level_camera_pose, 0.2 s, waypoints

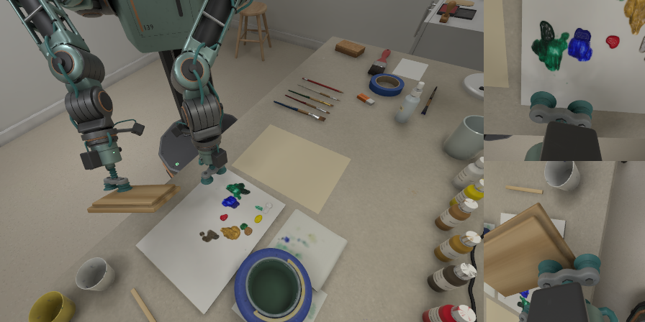R -311 445 298, 16 77 -61, -89 38 24, 0. L -108 513 375, 0 99 -16, -68 -12 -73, 40. Camera 564, -5 77 63, 100 7 0
R422611324516577439411538524000 L473628344500599484432488427040

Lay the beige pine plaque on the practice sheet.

R422611325514578439410536526000 L474622341499595469428478434040
